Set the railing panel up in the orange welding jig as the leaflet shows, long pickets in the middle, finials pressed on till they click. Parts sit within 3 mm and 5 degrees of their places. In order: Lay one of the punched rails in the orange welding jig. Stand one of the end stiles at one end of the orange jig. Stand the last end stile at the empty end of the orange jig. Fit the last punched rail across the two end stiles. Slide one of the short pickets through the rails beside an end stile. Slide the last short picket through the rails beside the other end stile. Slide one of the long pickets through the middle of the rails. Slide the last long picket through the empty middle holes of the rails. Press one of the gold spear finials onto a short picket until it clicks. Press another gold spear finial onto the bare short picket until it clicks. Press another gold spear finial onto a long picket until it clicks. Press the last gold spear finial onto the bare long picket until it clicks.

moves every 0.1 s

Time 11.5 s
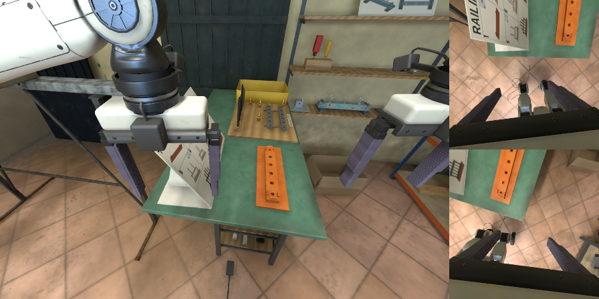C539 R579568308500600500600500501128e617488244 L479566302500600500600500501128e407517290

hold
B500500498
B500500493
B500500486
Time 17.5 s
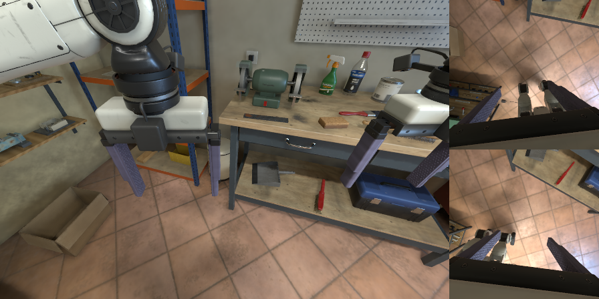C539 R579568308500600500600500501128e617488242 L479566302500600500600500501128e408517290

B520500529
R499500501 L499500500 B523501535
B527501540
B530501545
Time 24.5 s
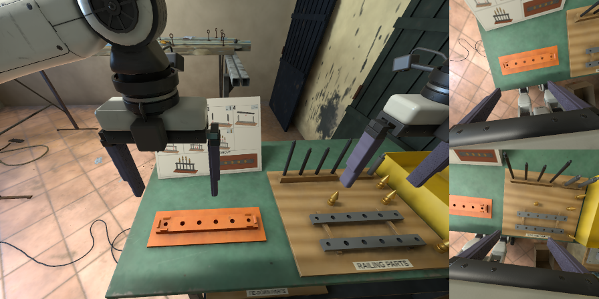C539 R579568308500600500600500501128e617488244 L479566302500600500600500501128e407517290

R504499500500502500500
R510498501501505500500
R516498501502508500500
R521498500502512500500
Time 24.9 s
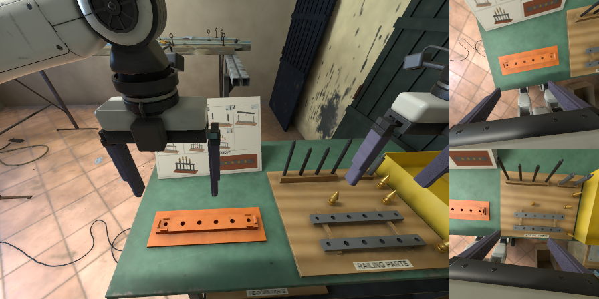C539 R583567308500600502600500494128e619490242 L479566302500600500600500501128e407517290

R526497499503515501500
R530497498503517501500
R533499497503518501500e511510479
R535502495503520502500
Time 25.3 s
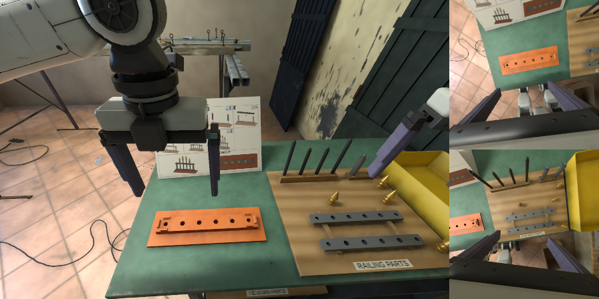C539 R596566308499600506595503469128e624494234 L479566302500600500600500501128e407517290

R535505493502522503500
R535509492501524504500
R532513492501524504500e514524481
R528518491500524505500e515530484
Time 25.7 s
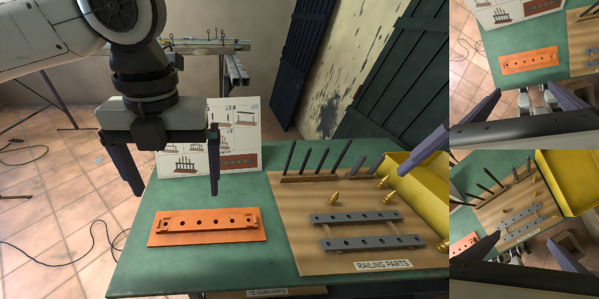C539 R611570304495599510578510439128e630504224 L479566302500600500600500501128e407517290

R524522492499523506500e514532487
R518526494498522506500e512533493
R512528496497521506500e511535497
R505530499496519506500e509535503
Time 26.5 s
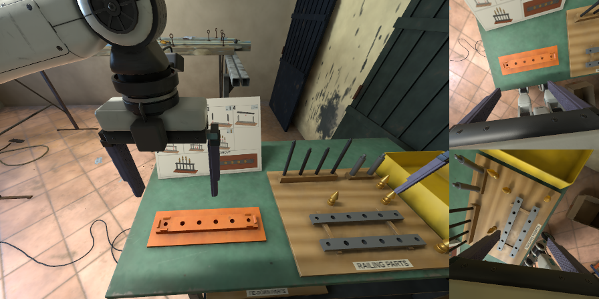C539 R616594304483598507530512405128e638533225 L479566302500600500600500501128e407517290

R484522513495510501500e500524523
R484519515496509499500e498519525 Le500501500
R484515515496507497500e498513526
R484510517497506496500e496509527
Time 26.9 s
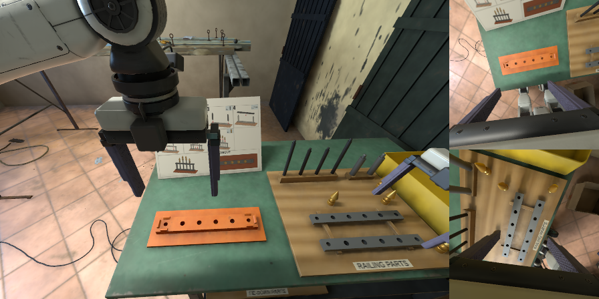C539 R610602310484599502517505402128e638542236 L479566302500600500600500501128e407517290

R485508516497505495500e495506526
R488506514498505495500e495501523
R491503514499504494500e494501522
R493501513500504494500e495499518
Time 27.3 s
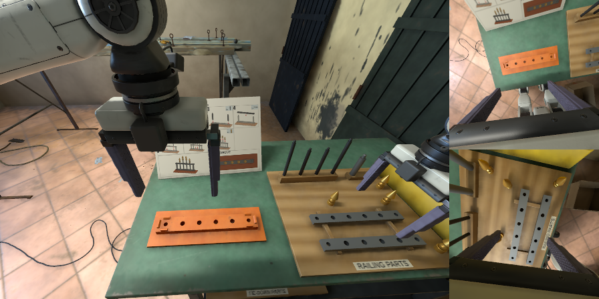C539 R604605317492600500509500400128e635543246 L479566302500600500600500501128e407517290

R494500511500503495500e495497516
R496498509500502496500e496497512
R497499506500502497500e497497509
R498499504501501497500
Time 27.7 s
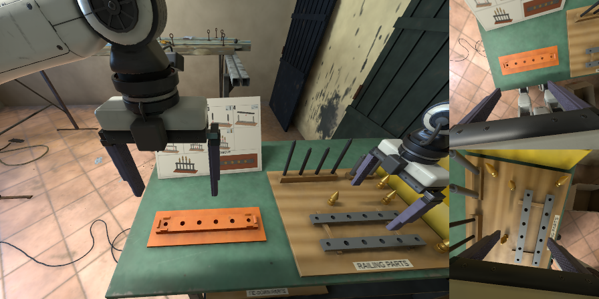C539 R602604320499600499505499400128e633542252 L479566302500600500600500501128e407517290

hold
R499500501500500500500
hold
R500500500
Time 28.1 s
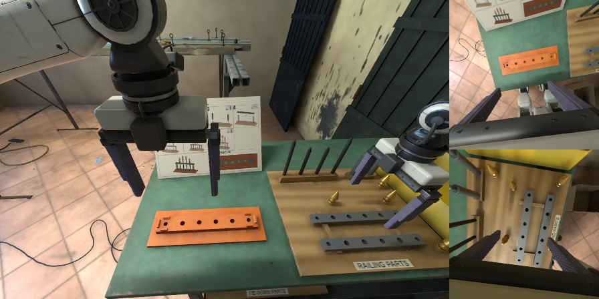C539 R602604321500600500505500400128e633542253 L479566302500600500600500501128e407517290

hold
hold
R500506500500500500460 L494501499502502499500
R500513500500500500460 L487502498504505498500
R500521500500500500460 L478504496507508497500
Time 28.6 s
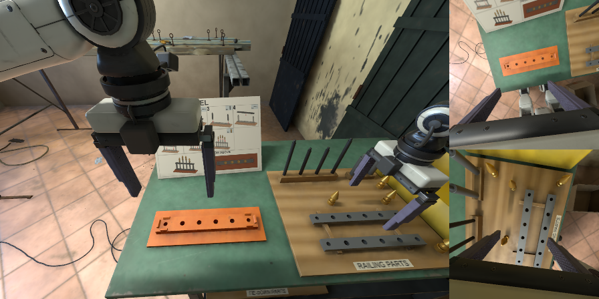C539 R602607321500600500505500400128e633542253 L476566301502600503600499497128e403518288

R500525501 L471505494509511496500
R500522500500500500460 L467505494510512495500
R500515500500500500460 L466505494510513495500
R500508500 L465506493511513495500
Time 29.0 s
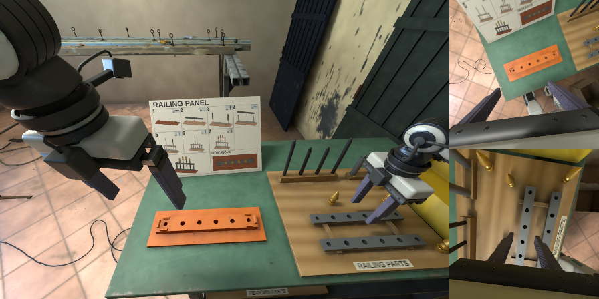C539 R602616321500600500505500400047e633544253 L463568299511598517597493479128e385524275

L465505493511513495500
R500500500 L465505493511513495500
L466505492511513495500
L466505492510513495500
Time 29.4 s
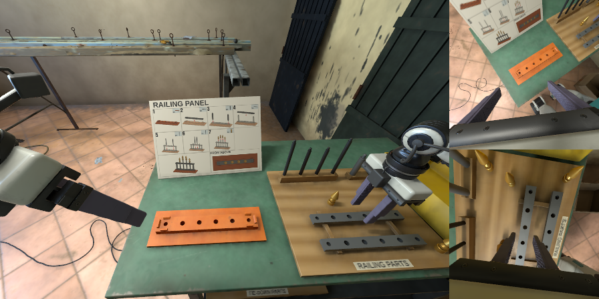C539 R602616321500600500505500400047e633545253 L448571296524592530590490458128e367534247

L465505492510514495500
L465504493511514495500
L465504492511513495500e506507417
Re500499500 L465504492511513495500e514510428
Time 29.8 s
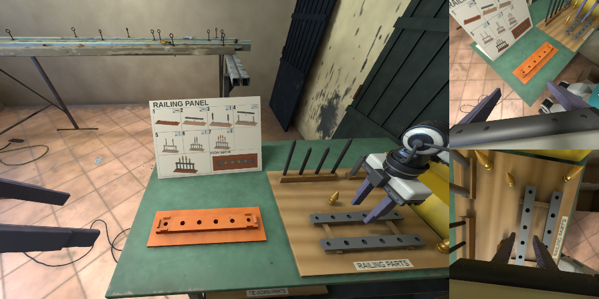C539 R602616321500600500505500400047e633545253 L433573292538584538579492439128e364537209

L466504492512513495500
L467504492511512496500
L470503492510512496500
L477503494508510497500
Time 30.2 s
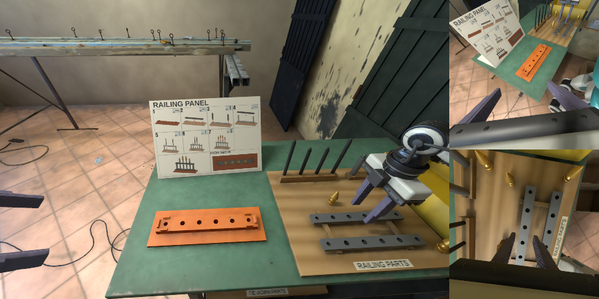C539 R602616321500600500505500400047e633544253 L419574289552574543566497425128e371542188

L484502495505506498500
L492502497502503500500
hold
hold
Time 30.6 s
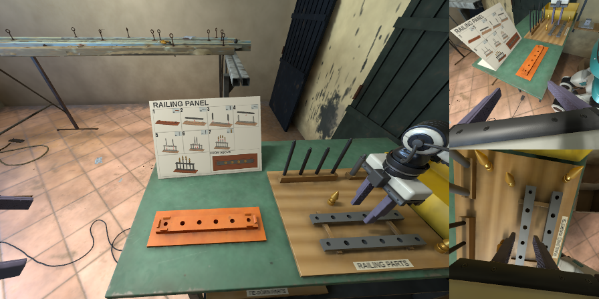C539 R602616321500600500505500400047e633544253 L414575288556571543561500421128e373544185

L500500500
R500501500
R499508500
R499515501
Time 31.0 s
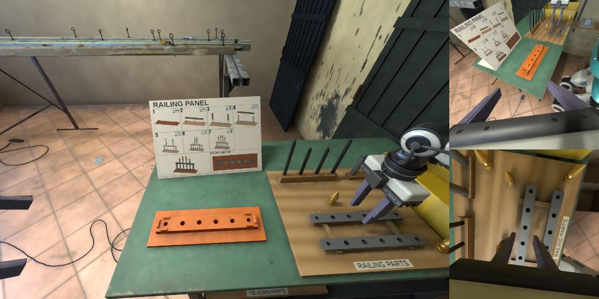C539 R602619321500600500505500400047e633545253 L414575288556571543561500421128e373544185

R500518500
R500517500
R500511500
hold
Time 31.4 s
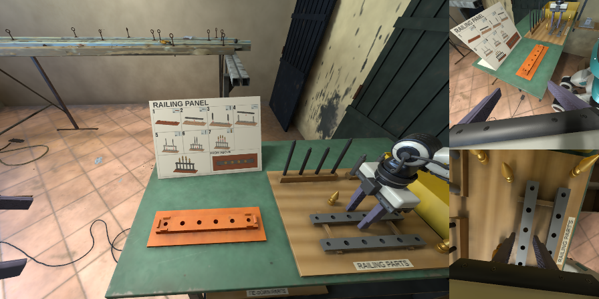C539 R602625321500600500505500400047e632547254 L414575288556571543561500421128e373543185

hold
R500499500500500500460
R500499500500500500460
R500500500500500500460
R500500500500500500467
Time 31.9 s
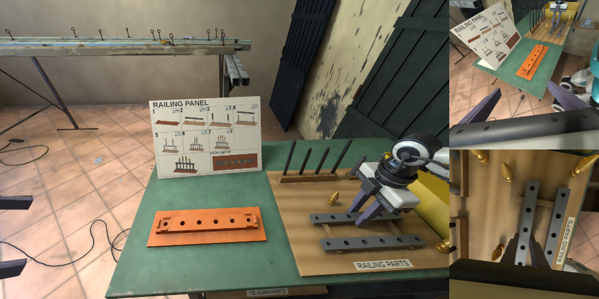C539 R602624321500600500505500400027e632547254 L414575288556571543561500421128e373543185

hold
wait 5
R500492500
R496484500
R483480501
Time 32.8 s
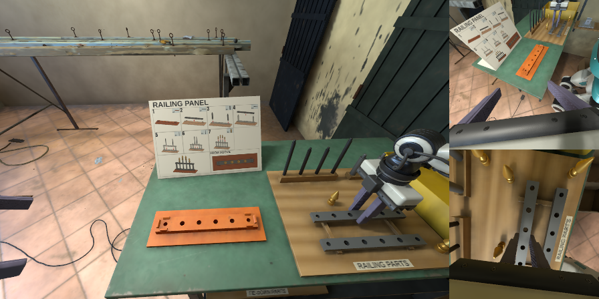C539 R601621321500600500505500400027e632546253 L414575288556571543561500421128e373543185

R469481499 L499500500
R457485499
R451489499
R449493499
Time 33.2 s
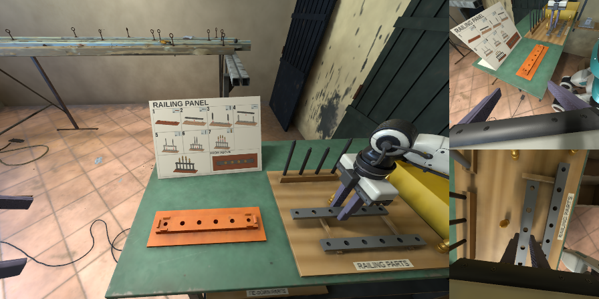C539 R582616321500600500505500400027e629547261 L414575288556571543561500421128e373543185

R449493499
R449494498e481501528
R449494498e478500529
R449494498e475502529
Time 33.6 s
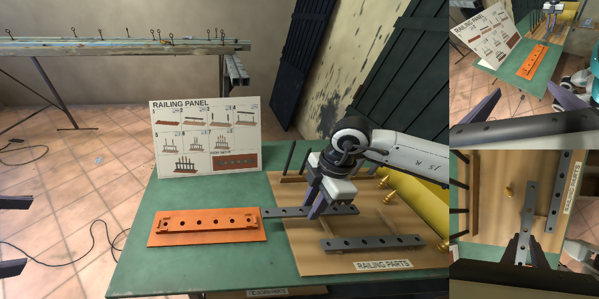C539 R560614320500600500505500400027e621548273 L414575288556571543561500421128e373543185

R449494498e472503529 Le501504499
R449494499e469501529
R449494499
R449493498
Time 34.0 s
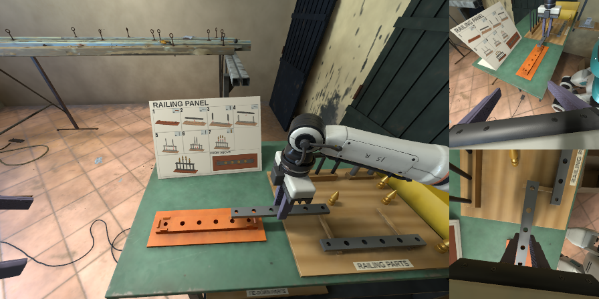C539 R538613320500600499505499400027e607549286 L414575288556571543561500421128e373544186

R449493498
R449493498
R449494498
R450494498501500500500
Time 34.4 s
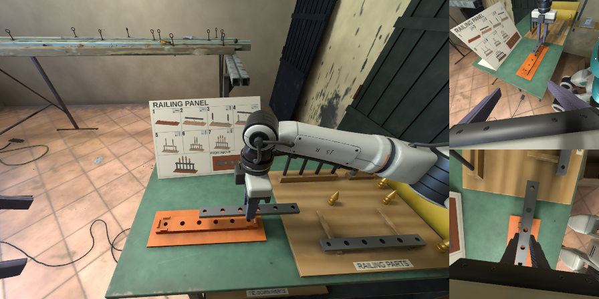C539 R515611319500600499505499400027e589549296 L414575288556571543561500421128e373544186

R450495498
R449497498
R450501499
R459509499
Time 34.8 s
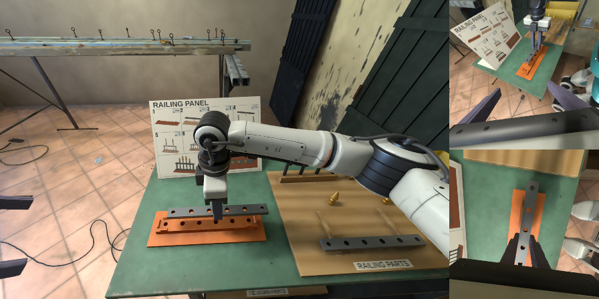C539 R494611318501600500504500400027e568549301 L414575288556571543561500421128e373544186

R470517499
R484520500
R495517500
R500508500
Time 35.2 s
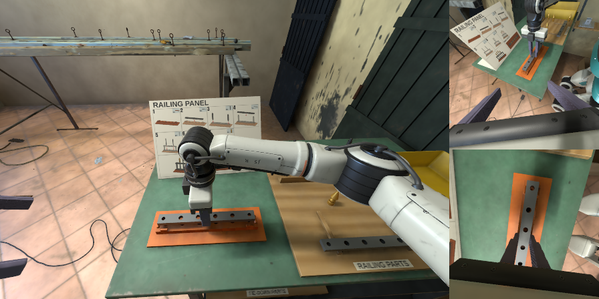C539 R488620318500600500504500400027e561553300 L414575288556571543561500421128e373544186

hold
R501498500
hold
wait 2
R500500500
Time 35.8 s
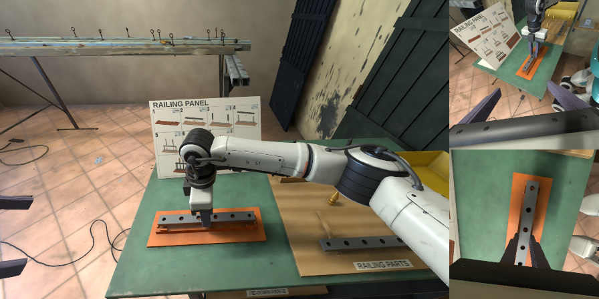C539 R488620318500600500505500400027e561553300 L414575288556571543561500421128e373544186

R500502500
R500504500
R500504500
R500504499
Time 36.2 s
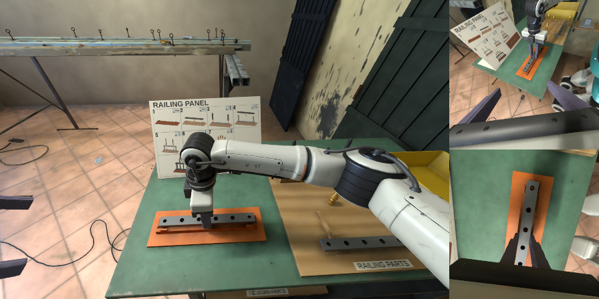C539 R488623318500600500505500400027e561554300 L414575288556571543561500421128e373544186

R500503499
R500502500
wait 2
R500498500
hold
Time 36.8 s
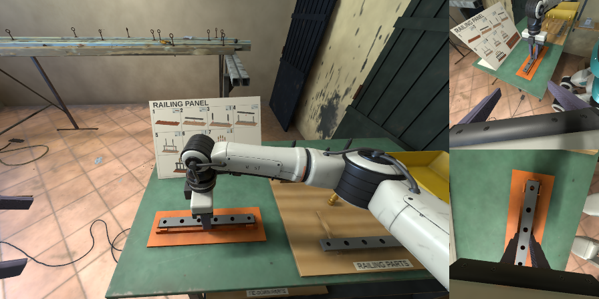C539 R488623318500600500505500400027e561555300 L414575288556571543561500421128e373544186

hold
hold
R500500500500500500516
hold
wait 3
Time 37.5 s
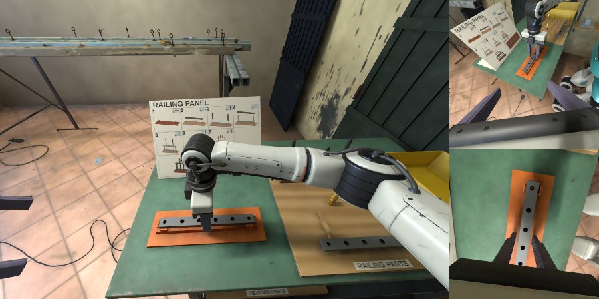C539 R488623318500600500505500400043e561555300 L414575288556571543561500421128e373544186

hold
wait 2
R501491500
R503481501
R514473505501496499500
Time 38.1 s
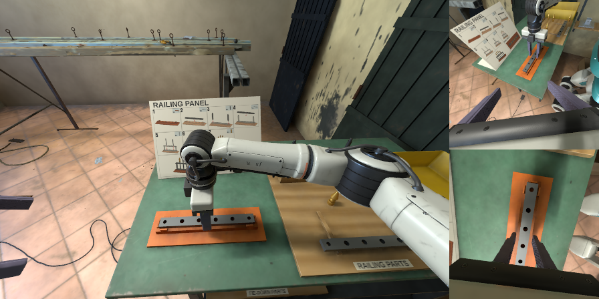C539 R488619318500600500505500400043e562553300 L414575288556571543561500421128e373544186

R527469509503492497496
R538470512504489496500
R545473513504488495500
R550478513504487494500
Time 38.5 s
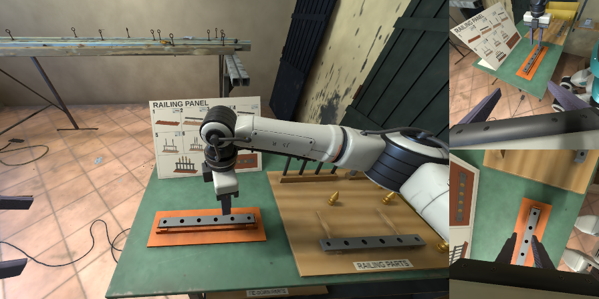C539 R504607323505600506520505402039e573545301 L414575288556571543561500421128e373544186

R551481513504486494500
R553484513504485494500
R553485513504485494500
R552485513504486494500
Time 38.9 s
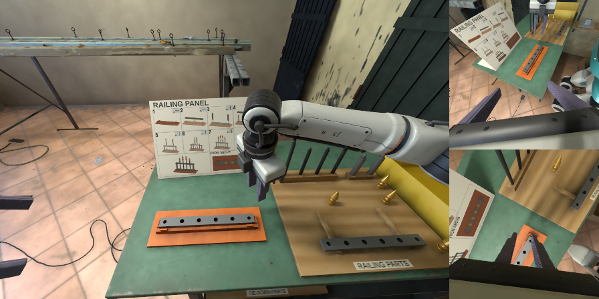C539 R526599329510598515542509409039e591539296 L414575288556571543561500421128e373544186

R552485513505486494500
R552485513505485494500
R552485512504485494500
R552485513505486494500
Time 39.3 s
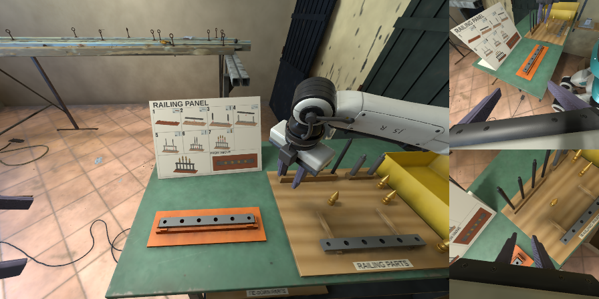C539 R549593334514596525561511422039e608536286 L414575288556571543561500421128e373544186

R552485513505486494500
R552484513505486494500
R551484513504486495500
R551485513505485494500
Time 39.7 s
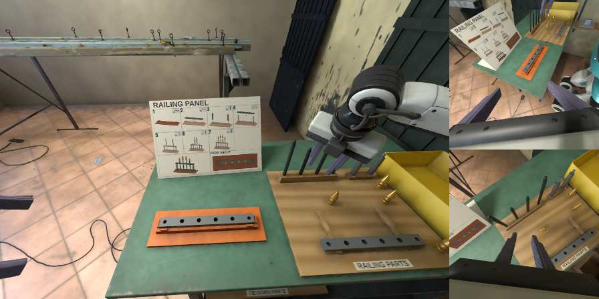C539 R572586340515593535577511438039e622534272 L414575288556571543561500421128e373544186

R551485513505485494500
R551485513505485494500
R551487514505485494500
R551493517505484494500
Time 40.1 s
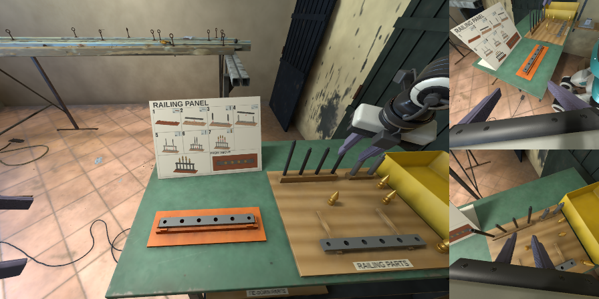C539 R594580346513588545590508458039e631535258 L414575288556571543561500421128e373544186

R549500520506484494500
R546510523505486495500
R542519525504489495500
R536527526504491496500
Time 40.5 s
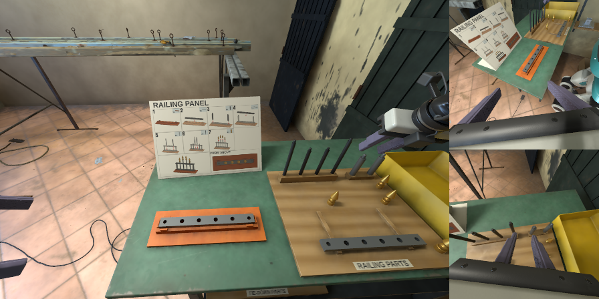C539 R614583355509584553597503478039e634538250 L414575288556571543561500421128e373544186

R529531525503492497500
R520527519502494498500
R512519513502497498500
R504510507
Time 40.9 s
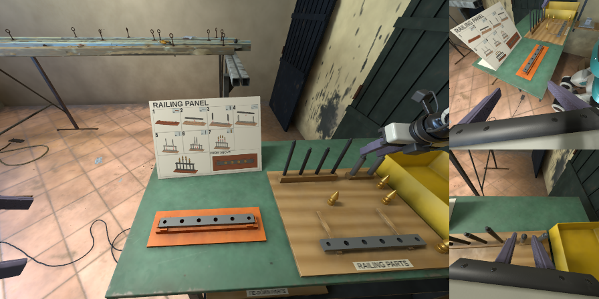C539 R624594363507582556599500487039e634540252 L414575288556571543561500421128e373544186

R500504503
R500501500500500500500e501496500
R500500500
hold
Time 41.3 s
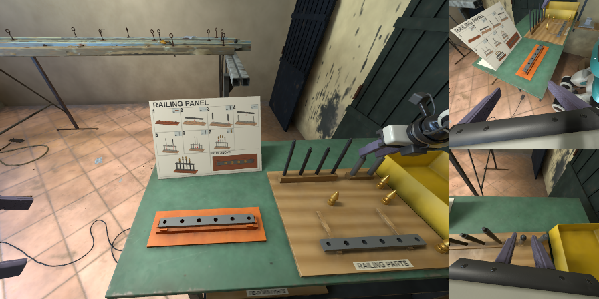C539 R624595364507582557599500487039e634539252 L414575288556571543561500421128e373544186

hold
R500507503
R500514506
R501520507
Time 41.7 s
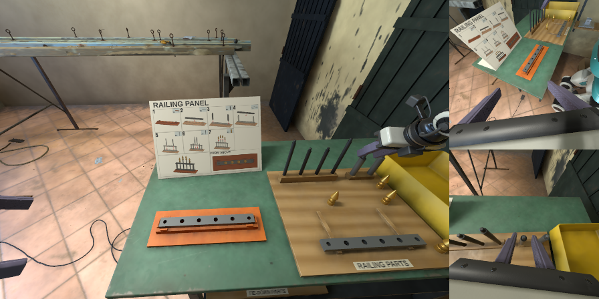C539 R624598366507582557599500487039e633540253 L414575288556571543561500421128e373544186

R501522508
R501520507
R501517505
R500509503
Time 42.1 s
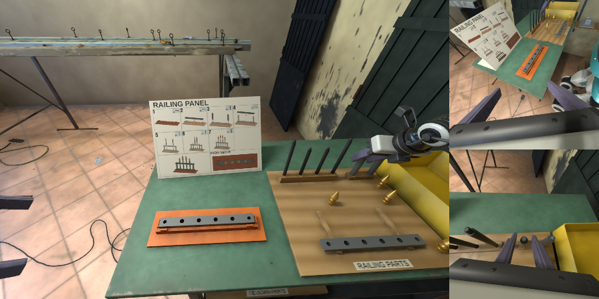C539 R625606368507582557599500487039e632543256 L414575288556571543561500421128e373544186

R500503501
hold
R500500500500500500460
hold
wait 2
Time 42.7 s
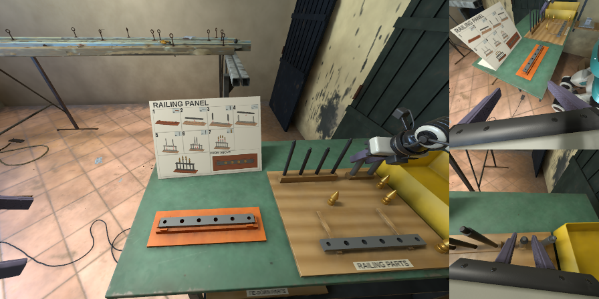C539 R625607369507582557599500487031e631543257 L414575288556571543561500421128e373544186

hold
hold
hold
hold
R500490500
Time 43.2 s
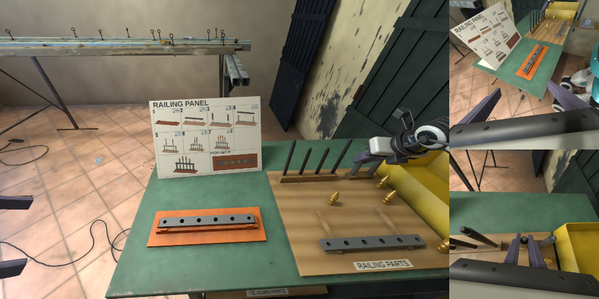C539 R625607369507582557599500487019e631543257 L414575288556571543561500421128e373544186

R498481499500499500500
R493477492500498500500
R485479483500497500500
R475484473501495500500
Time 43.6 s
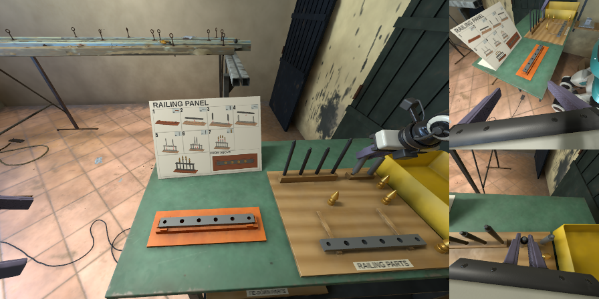C539 R620598364506582557600500490019e633541253 L414575288556571543561500421128e373544186

R466490466500493500500
R457494468500492500500
R451495475500490501500
R447497484499489501500
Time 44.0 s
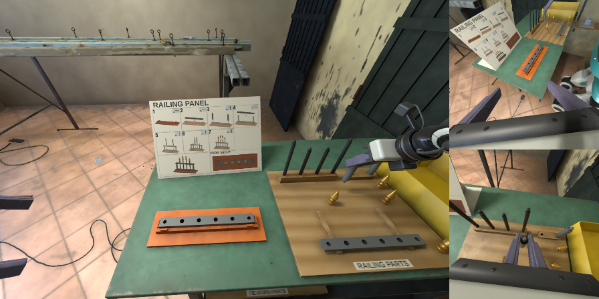C539 R601596351498582558600500503019e636540245 L414575288556571543561500421128e373544186

R445497490499489500500
R443497492500489500500
R443497492500489501500e494496520
R444497492500489501500e490496523
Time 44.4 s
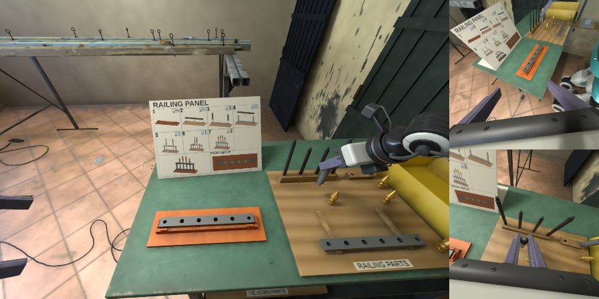C539 R577594348489582556598500519019e634540251 L414575288556571543561500421128e373544186

R444495493500489500500
R444497493500489500500
R444497493500489500500
R444496492500489501500
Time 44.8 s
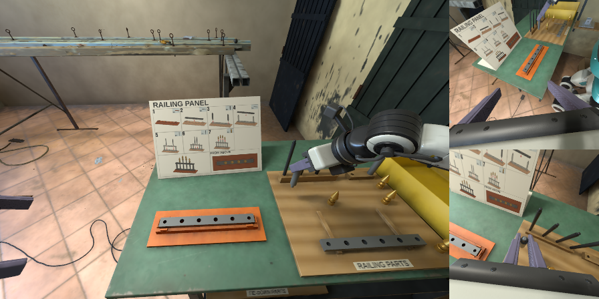C539 R553593345480582554594500535019e628540263 L414575288556571543561500421128e373544186

R445496492500489501500
R445496492500489500500
R444496492500489500500e475496531
R444496492500489501500
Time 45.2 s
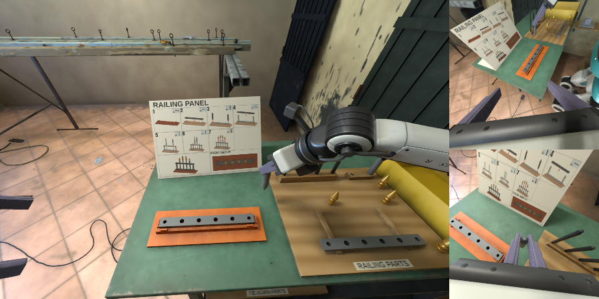C539 R528592341471582549587500550019e618539277 L414575288556571543561500421128e373544186

R445497492500489501500
R445496492500489500500
R445496492500489500500
R445496492501490501500
